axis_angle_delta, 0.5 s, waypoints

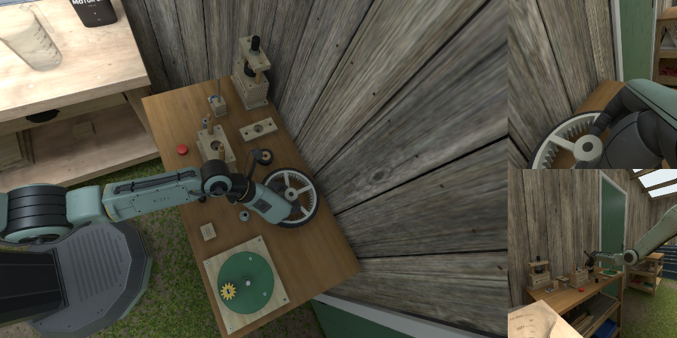R 884 -197 874, 68 13 -72, 18 -98 -1, 20, tips 19 29 148, 20 83 150, 8 53 78, -13 50 71. Camera 634 -290 1563, 25 29 -92, 89 -44 11

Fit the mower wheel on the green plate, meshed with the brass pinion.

position: 0.0 0.0 0.5; rotation: -0.95 0.30 0.11 0.6; gripper: 0.5; thumb: 0.3 1.8 -0.5; index: 0.3 -1.8 -0.5; middle: 0.0 0.1 -0.2; ring: 0.0 0.2 -0.4
